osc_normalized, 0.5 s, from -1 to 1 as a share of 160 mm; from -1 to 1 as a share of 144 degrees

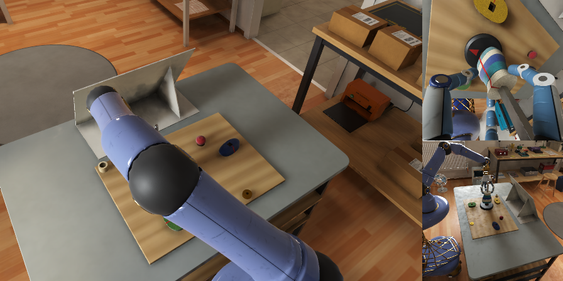R 552 -94 159, -14 -34 -93, -32 -88 36, 65, tips 0 -37 146, 38 17 146, -39 18 146. Base. Camera 115 278 861, 37 -56 -74, -79 -61 6

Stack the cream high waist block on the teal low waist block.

[0.001, 0.002, 0.010, 0.000, 0.000, 0.000, -0.23, 0.000, -0.068, 0.004, 0.080, 0.051, 0.007, -0.074, 0.050, 0.004, 0.000, 0.000, 0.000]
